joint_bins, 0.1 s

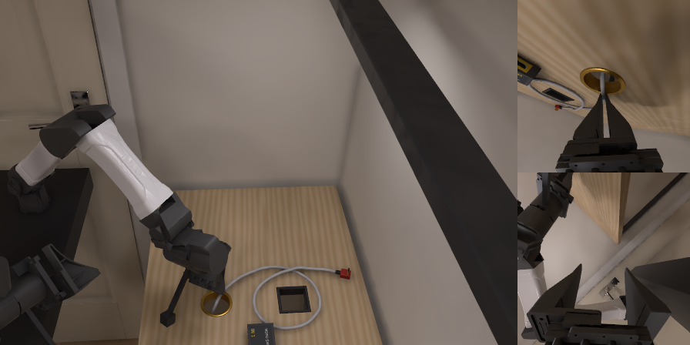R joints 70 -1 164 -57 100 -41, 236 22 130, 48 83 -27, -72 20 -66, 75. L joints 35 44 88 30 123 88, 500 64 17, 51 30 -80, -77 57 -28, 5. Camera 512 -607 919, 7 76 -64, 100 -8 3

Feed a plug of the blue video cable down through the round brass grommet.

128 128 128 128 128 128 255 129 128 128 127 126 128 72
